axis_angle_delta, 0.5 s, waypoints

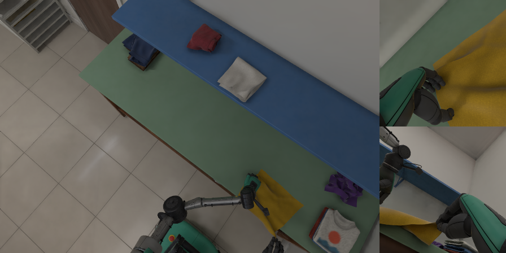R 492 -229 39, 98 15 -14, 14 1 99, 0, tips 13 42 124, 20 48 125, 4 48 125, -13 47 121, -28 49 109. L 632 -2 18, -11 0 -99, -99 7 10, 52, tips 15 -14 125, 21 -82 125, 4 -80 125, -13 -80 121, -28 -82 109. Base. Camera 439 242 1219, 21 17 -96, 61 -80 0

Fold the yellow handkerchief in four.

right position: 0.1 0.0 -0.1; rotation: -0.12 0.99 -0.07 0.1; thumb: 0.4 1.8 -0.7; index: -0.1 -1.1 -0.5; middle: 0.0 -0.4 -0.3; ring: 0.0 0.0 0.0; little: 0.0 0.0 0.0
left position: 0.5 0.2 -0.3; rotation: 0.40 0.76 0.51 0.5; gripper: 5.5; thumb: 0.0 0.0 0.0; index: 0.0 -0.3 0.0; middle: -0.1 -0.3 0.0; ring: 0.0 0.0 0.0; little: 0.0 0.0 0.0
base: 0.0 0.0 0.0
